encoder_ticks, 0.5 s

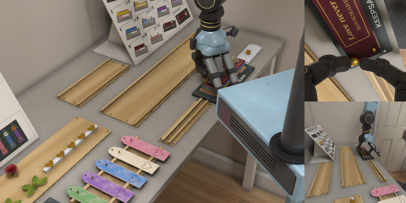R joints 4 30 15 138 -27 17 -146, 471 72 49, -4 0 -100, -100 -4 4, 12, tips 0 -19 158, 30 121 160, 0 17 161, -30 124 158. Torso joints 516. Camera -551 719 853, 73 -33 -60, -41 -91 -1
2094,2393,2223,3615,1738,2239,383,12,0,-19,158,30,121,160,0,17,161,-30,124,158,516

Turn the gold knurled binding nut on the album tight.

2068,2389,2190,3614,1815,2230,484,0,0,-15,157,30,122,159,0,8,158,-30,119,161,516
